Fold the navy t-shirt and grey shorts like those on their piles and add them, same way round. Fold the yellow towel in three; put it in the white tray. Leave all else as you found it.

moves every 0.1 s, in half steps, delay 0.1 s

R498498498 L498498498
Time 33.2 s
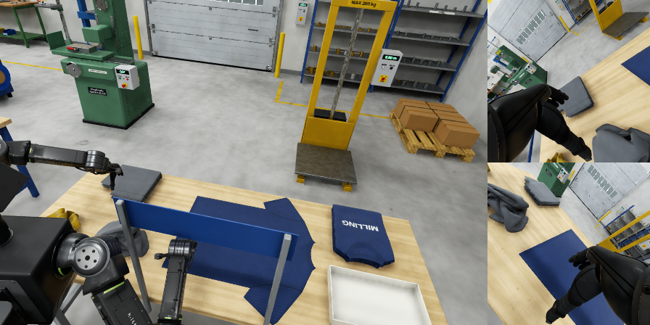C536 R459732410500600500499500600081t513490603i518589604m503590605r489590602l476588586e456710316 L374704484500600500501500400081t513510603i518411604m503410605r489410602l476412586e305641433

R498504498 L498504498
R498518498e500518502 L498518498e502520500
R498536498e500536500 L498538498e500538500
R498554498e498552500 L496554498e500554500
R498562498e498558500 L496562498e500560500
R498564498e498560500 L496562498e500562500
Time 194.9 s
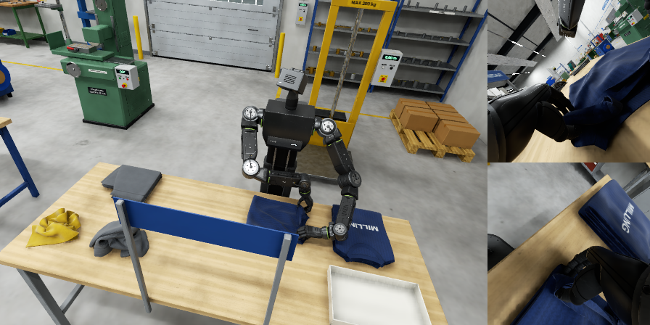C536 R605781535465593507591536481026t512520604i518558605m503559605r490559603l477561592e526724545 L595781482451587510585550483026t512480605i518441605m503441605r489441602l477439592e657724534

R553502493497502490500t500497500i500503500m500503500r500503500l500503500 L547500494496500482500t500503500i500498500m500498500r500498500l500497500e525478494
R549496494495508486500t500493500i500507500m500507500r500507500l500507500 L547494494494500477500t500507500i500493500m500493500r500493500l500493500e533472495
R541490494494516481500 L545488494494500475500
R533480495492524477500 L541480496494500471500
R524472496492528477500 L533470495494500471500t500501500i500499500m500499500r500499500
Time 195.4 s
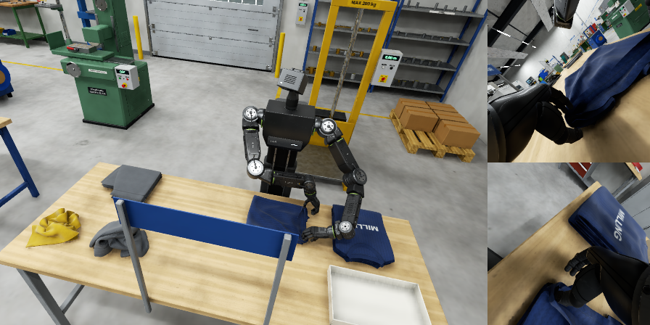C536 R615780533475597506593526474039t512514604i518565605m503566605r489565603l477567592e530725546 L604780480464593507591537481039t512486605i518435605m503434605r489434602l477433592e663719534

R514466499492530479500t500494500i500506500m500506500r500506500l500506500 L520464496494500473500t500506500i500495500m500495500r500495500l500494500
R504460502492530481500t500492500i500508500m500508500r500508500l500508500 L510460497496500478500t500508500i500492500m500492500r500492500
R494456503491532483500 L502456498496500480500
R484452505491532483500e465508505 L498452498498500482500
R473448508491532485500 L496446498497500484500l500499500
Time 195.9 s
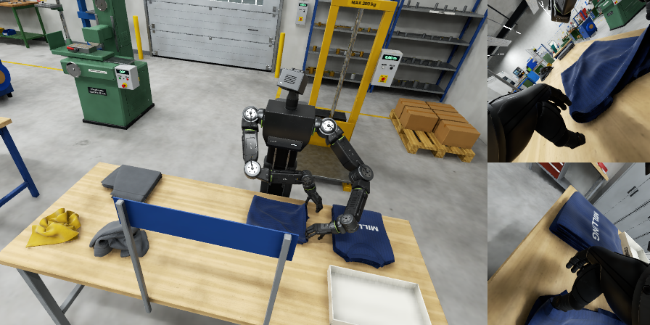C536 R617772532488599505588513454055t512506604i518573605m503573605r489573603l476575592e526728548 L608773479479598504596521480055t512494605i518427605m503427605r489426602l477427592e669713533

R465444509491532485500 L496442498497500484500
R457444510491530487500e452498498 L496440500497500486500l500498500
R455444512493528487500e451484488 L496442500497500486500
R457452512495522490500e454470476 L496450502497500490500
R463460511497518494500e462466475 L496460500499500492500
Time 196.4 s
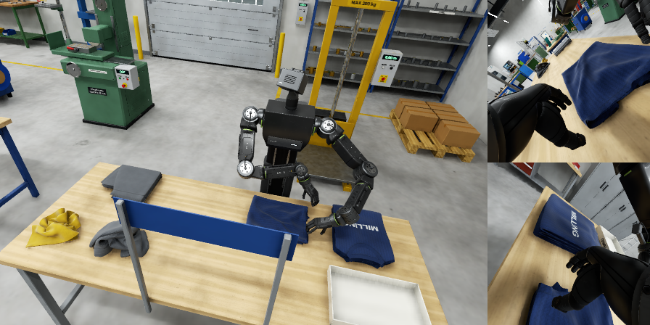C536 R609762534498600501578502437055t512506604i518573605m503574605r489574603l476575592e516727548 L607762478489599502597511480055t512495605i518427605m503426605r489426602l477426592e672707532

R473476508e476472480 L498474502
R486486505e487482487
R494494503500502500500
hold
hold
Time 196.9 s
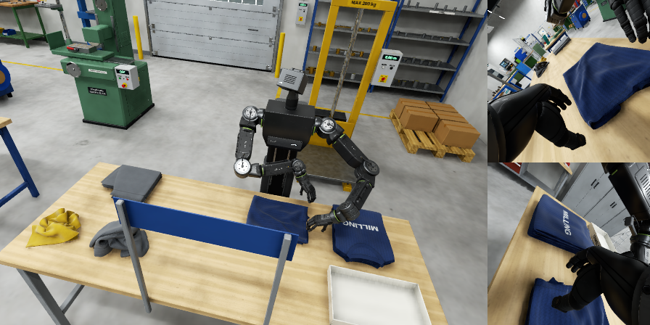C536 R606759535500600500575500433055t512506604i518573605m503574605r489574603l476575592e513723545 L607759478491600502598509480055t512495605i518427605m503426605r489426602l477426592e672706531

R498500502
R498498502 L498498502
R498490502e500490498 L498490502e498488496
R500476502e500476498 L498474502e498472496
R500456502e500458498 L500454502e500456498
R500438504e500446498 L500436502e500444498
R498430504e500440498 L498430504e500440498
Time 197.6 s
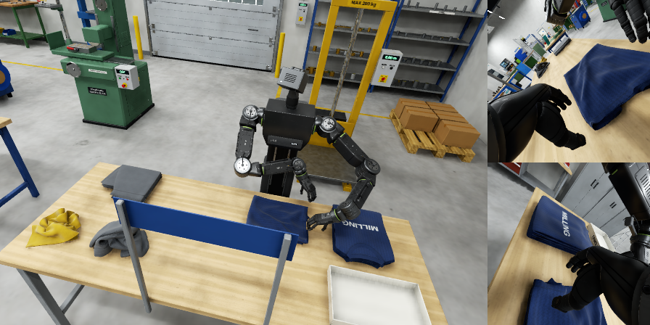C536 R607755534500600500575500433055t512506604i518573605m503574605r489574603l476575592e514718545 L607755478491600502598509480055t512495605i518427605m503426605r489426602l477426592e673700531

R498434504e500440498 L498434504e498440498
R498440502e498440500 L498440504e498442498
R498440502e500440500 L498440502e498442498
R498442502e500440500 L498440502e498442498
R498448502e498442502 L498446502e496446500
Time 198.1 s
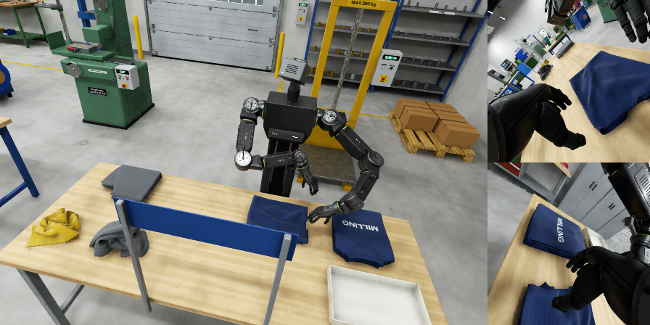C536 R606742535500600500575500433055t512506604i518573605m503574605r489574603l476575592e514707545 L607743478491600502598509480055t512495605i518427605m503426605r489426602l477426592e673688531

R498460502e498452504 L498460504e496454500
Re498470504
hold
hold
hold
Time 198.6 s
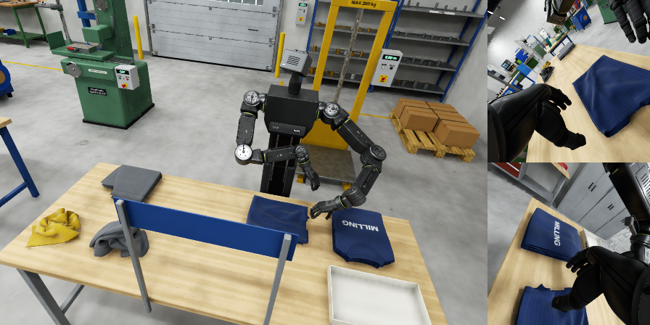C536 R606737535500600500575500433055t512506604i518573605m503574605r489574603l476575592e513701545 L607737478491600502598509480055t512495605i518427605m503426605r489426602l477426592e672682531

R494500497498506500500t500498500i500502500m500501500r500502500l500502499e496494496 L500500498498496500500t500503500i500498500m500498500r500497500l500496499
R487504489498512500500t500493500i500507500m500507500r500507500l500506498e491490493 L500502496498490500500t500507500i500493500m500493500r500493500l500494498
R476510478496520498500i500507500e485486491 L501508492500482500500t500507500l499494497
R467514469496528498500e480490496 L501512490500476500500
R459518460496534498500l500503499 L501516486500470500500
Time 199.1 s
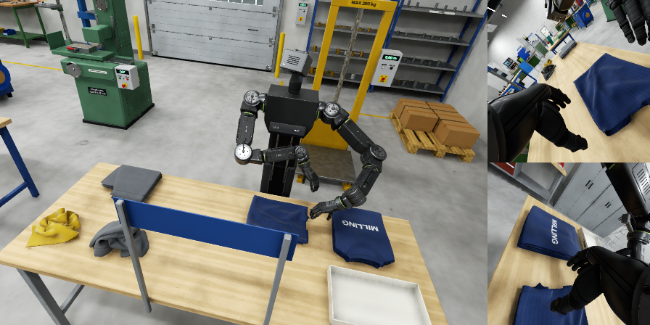C536 R604738532500600499570499429068t512500604i518580605m503580605r489580603l477579590e511699544 L607738477491600501599509486068t512501605i518420605m503420606r489420603l477421590e673683532

R454520454496540500500 L502518482498466500500
R452522452496542500500 L502520482498464502500
R450522451494544499500 L502520480498462502500
R450522449494544497500e483512513 L504522480500462502500
R450522449494544497500e486492495 L502522480500462502500
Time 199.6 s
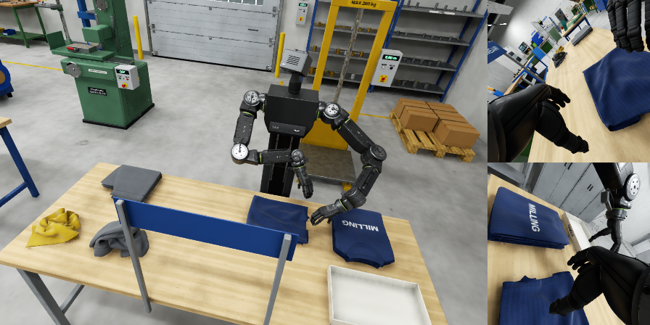C536 R596742523500600497549497413069t512499604i518580605m503580605r489580603l477582589e507702547 L608742473490600498599510509070t512502605i518420605m503420605r489419602l477422590e674684534

R450522449494544497500e488464473 L502522480498462502500
R450522447494544499500e494438455 L502520480498462502500
R450522447494546499500e502426450 L502520480498462502500
R450522447494546499500e508422451 L502520482498462502500
R450520449494546499500e514426455 L502522482498462500500
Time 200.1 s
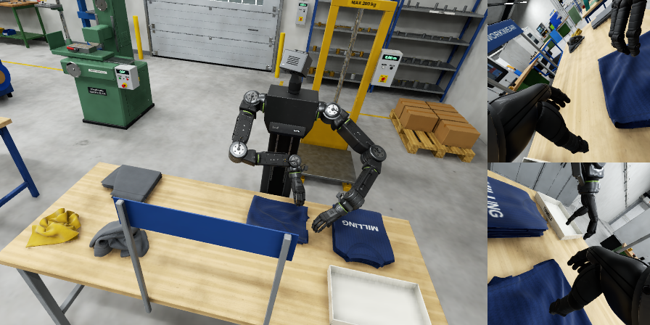C536 R587747512500600493520493402069t512499604i518580605m503580605r489580603l477582589e506692540 L609746468490599496594511533070t512502605i518420605m503420605r489419602l477422590e675685535

R450520449494544499500e517434461 L502522482498462500500
R450520449496544500500e521442468 L502520480500462502500
R450520447496544500500e522454476 L502520480500464502500
R452518450494542497500e522460480 L502520482500466502500
R456516454494538497500e519472486 L499518484498468500500
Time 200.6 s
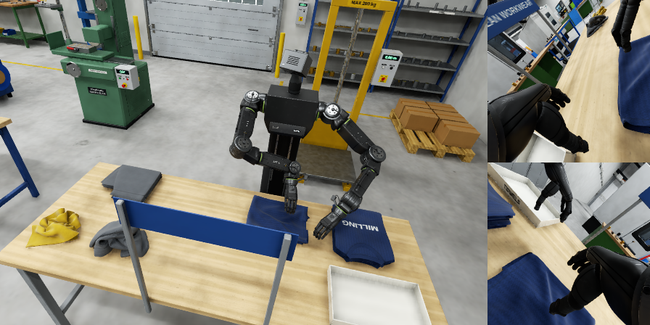C536 R577751502498599490491490401069t512499604i518580605m503580605r489580603l477582589e510681534 L609751464491599493582512556070t512502605i518420605m503420605r489419602l477422590e674686535

R463514465496532500500e517480489 L499514488498474500500
R472510473498524500500e515488493 L499510490498478500500
R481506484498516500500
hold
hold
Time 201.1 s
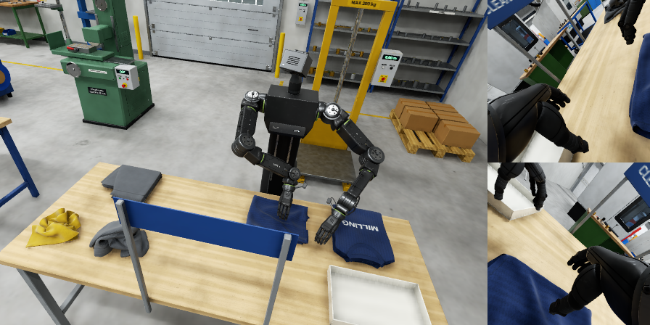C536 R571754495497599488472488405069t512499604i518580605m503580605r489580603l477582589e512678533 L610754461491599491572512568070t512502605i518420605m503420605r489419602l477422590e674687535

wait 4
R498498504
hold
hold
hold
B499502497
B496507489
B491514477
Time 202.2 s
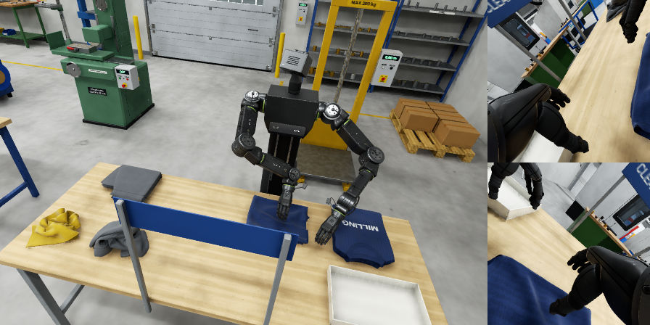C536 R570754495497599488471488405069t512499604i518580605m503580605r489580603l477582589e512678534 L609754461492599491572512568070t512502605i518420605m503420605r489419602l477422590e674687534

B486522464
R503498506 B481530452
B478537441
B475542433
B473546426
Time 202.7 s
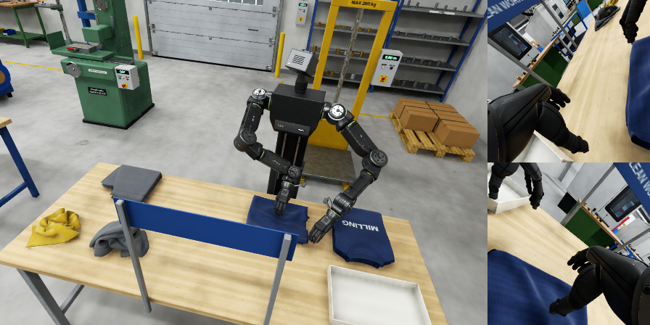C536 R568754504495599489456488411069t512499604i518580605m503580605r489580603l477582589e517678553 L601753463490599493582512556070t512502605i518420605m503420605r489419602l477422590e676687524

B472549422
B471551419
B471551419
B471550421
B473547425
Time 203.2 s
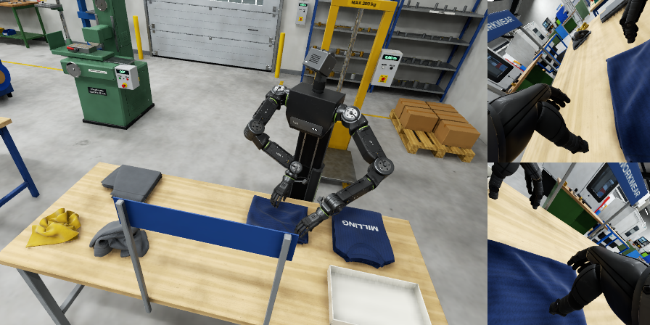C536 R567754518492599490433488427069t512499604i518580605m503580605r489580603l477582589e531679579 L587754470489599496594512530070t512502605i518420605m503420605r489419602l477422590e676687507

B475543431
B478538439
B481532449
B485525460
B489517472
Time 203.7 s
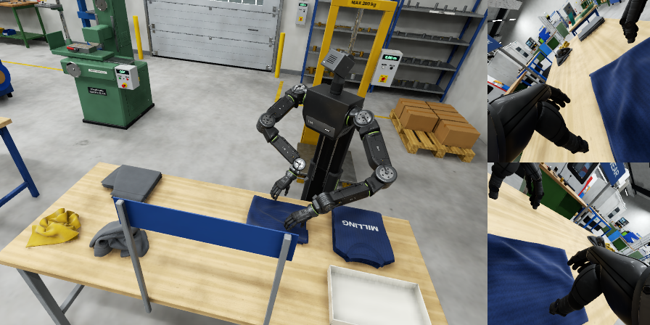C536 R568754528490599493419488443069t512499604i518580605m503580605r489580603l477582589e546678596 L577754477488599498599512509070t512502605i518420605m503420605r489419602l477422590e673688495

B494509485
B496505493
B493509492
B486519484
B478530474
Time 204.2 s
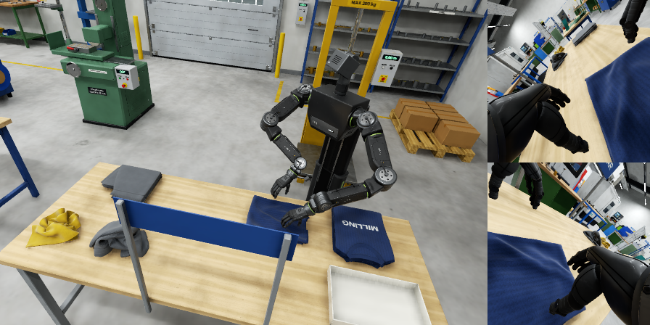C536 R569754531490599493416488448069t512499604i518580605m503580605r489580603l477582589e552678598 L575754480488599499599512504070t512502605i518420605m503420605r489419602l477422590e674687492

B472540467
B467547461
B464553456
B462556453
B461557452
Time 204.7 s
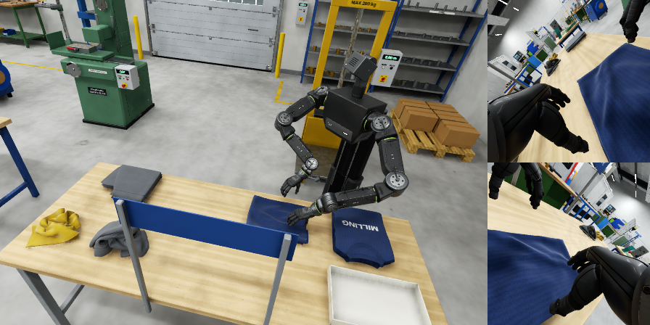C536 R586754533489599494410488459069t512499604i518580605m503580605r489580603l477582589e579678603 L586753481488599501599512490070t512502605i518420605m503420605r489419602l477422590e685687480

B462555453
B464551456
B468546461
B473539467
B479531474
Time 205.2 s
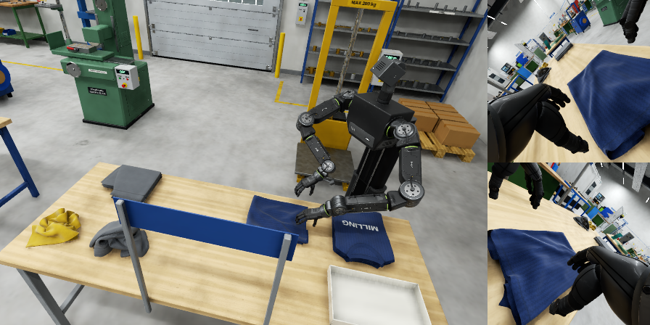C536 R605754533488599496404488474069t512499604i518580605m503580605r489580603l477582589e607678603 L596753482488599503596512475070t512502605i518420605m503420605r489419602l477422590e693688466

B485520482
B493510491
hold
hold
hold
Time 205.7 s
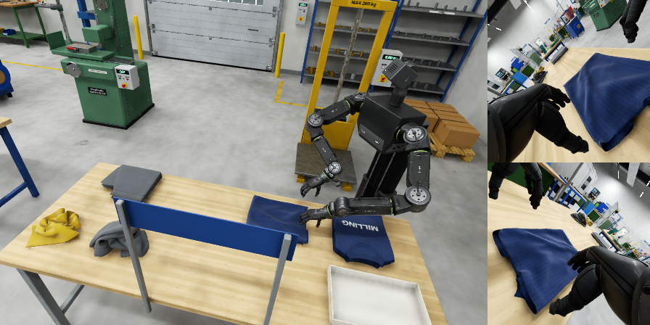C536 R609754533488599497403488478069t512499604i518580605m503580605r489580603l477582589e613678603 L598754482488599503595512471070t512502605i518420605m503420605r489419602l477422590e694688463

hold
hold
R504508500 L504508502
R498520504 L500520504
R496538504500502500500 L497538506
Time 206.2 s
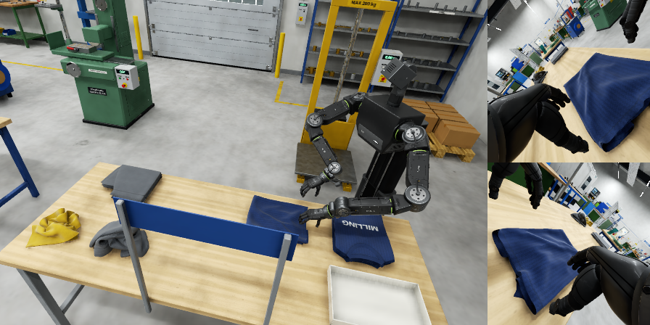C536 R609755533488599497403488478069t512499604i518580605m503580605r489580603l477582589e613679603 L598754482488599503595512471070t512502605i518420605m503420605r489419602l477422590e694688463

R494552503 L499550506500498500500
R496564502500504500500 L502564504
R496572502e527542484 L502572504
R496578502500504502500e533552487 L502578504
R496578502e539562493 L499580506500498500500
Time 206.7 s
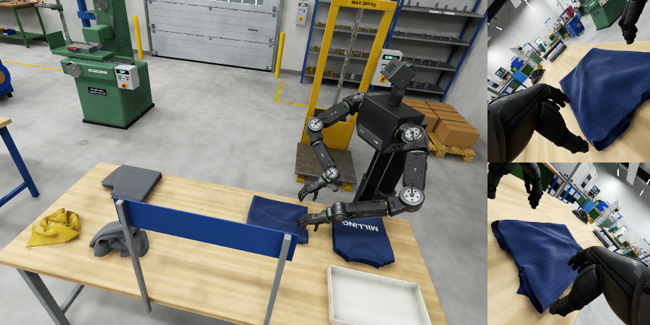C536 R608766533488599497403488480069t512499604i518580605m503580605r489580603l477582589e617687601 L598766482488599503595512472070t512502605i518420605m503420605r489419602l477422590e691694468

R496576504500504500500e542570502 L499578506
R496570504500504500500e544568504 L499570506
R498558504e540556503 L502556504
R498544504e534544501 L502544504
R500526502 L502526502
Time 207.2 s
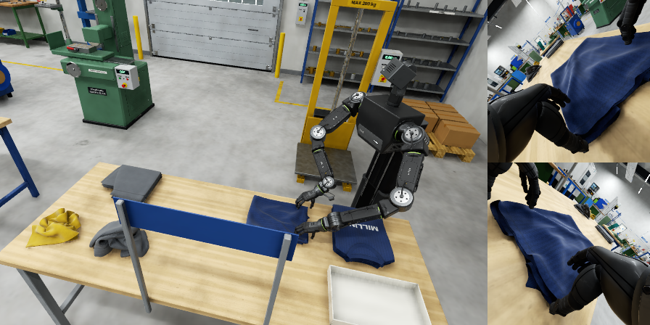C536 R607780532488599498402488482069t512499604i518580605m503580605r489580603l477582589e625698601 L598780483488599504595512472070t512502605i518420605m503420605r489419602l477422590e687701474

hold
L502504502
hold
hold
hold
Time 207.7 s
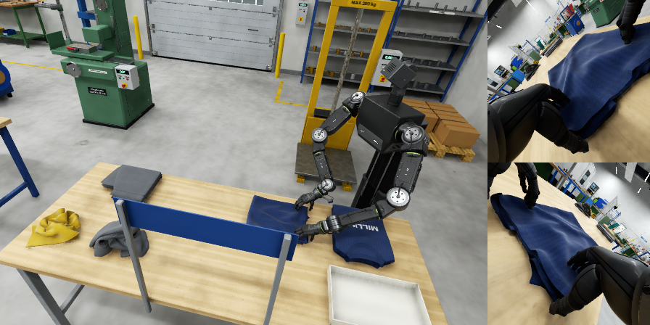C536 R607782532488599498402488482069t512499604i518580605m503580605r489580603l477582589e626700601 L598783483488599503595512473070t512502605i518420605m503420605r489419602l477422590e687702476

hold
hold
L502496504
hold
L502494504
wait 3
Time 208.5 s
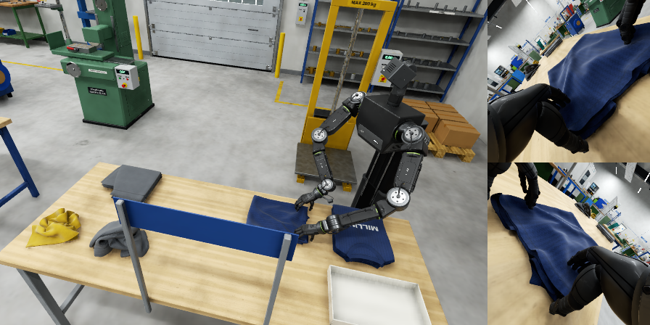C536 R607782532488599498402488482069t512499604i518580605m503580605r489580603l477582589e626700601 L598782483488599503595512473070t512502605i518420605m503420605r489419602l477422590e687702476

hold
R502500504 L502500502
R500504504 L502502502
R500506504 L500506504
R500508502 L500506504
R502508502 L500506504
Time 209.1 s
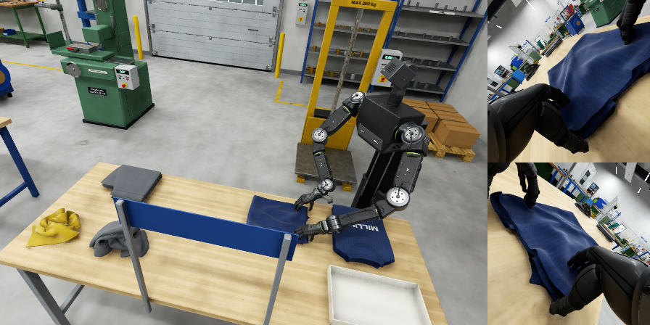C536 R606783533488599498402488482069t512499604i518580605m503580605r489580603l477582589e627700601 L597783483488599503595512472070t512502605i518420605m503420605r489419602l477422590e687702476

R500508502 L502506504
R500508502 L502506504
R500508502 L502508502
R500508502 L500508502
R500508502 L500508502
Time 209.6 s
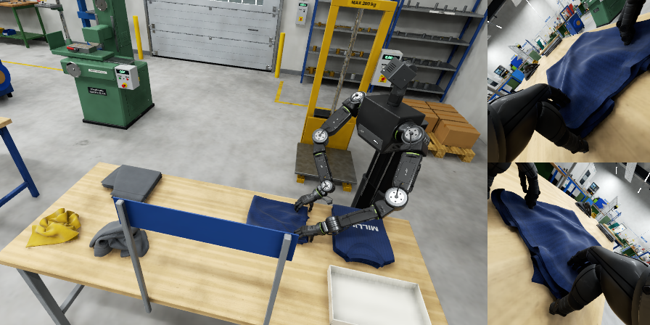C536 R606785532488599498402488482069t512499604i518580605m503580605r489580603l477582589e628701600 L597785483488599503595512472070t512502605i518420605m503419605r489419602l477422590e686704478

R500508502t501503500i500498500m500499500r500496500l500496502 Lr500503500l499500500
R500508502t501510501i500495501m500497500r500494500l500495502 Lt500494501i499504501m500502500r500506500l500502501
Rt501519501i500491501m500495500l500495502 Lt501485501i499508501m500504500
R500506502t501502500i500499500m500499500r500502500l500501499 L500502502t501477500i499512501m500506500
Rt501500500l500503499 L500504502t501479499i500511500m500506500
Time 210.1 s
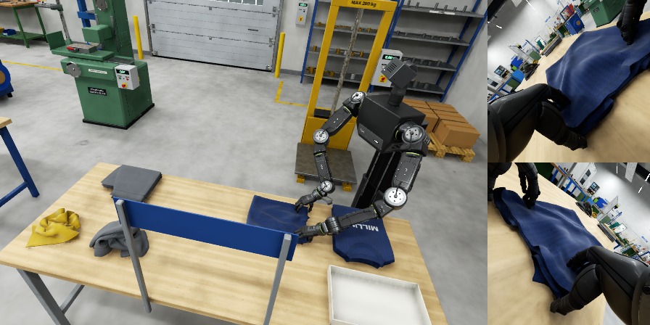C536 R606785532488599498402488482061t512503605i518575606m503577605r489576603l477577591e628702600 L597785483488599503595512473053t513490606i517427606m503422605r489425602l477424591e685704479

Ri500503499 L498506502t501486498i500508499m500507499r500504500l500503500
Rt501498500i500503499l500501500 L500504502500498500500t500493497i500511498m500511499r500509500l500509500
R502504504m501500500 Lt500499499m500511500r500513500l500512500
Rt502499500 L504504500t500502500m500509500r500511500l500510500
Ri500501500 L504506500t500504501m500506500r500508500l500507500
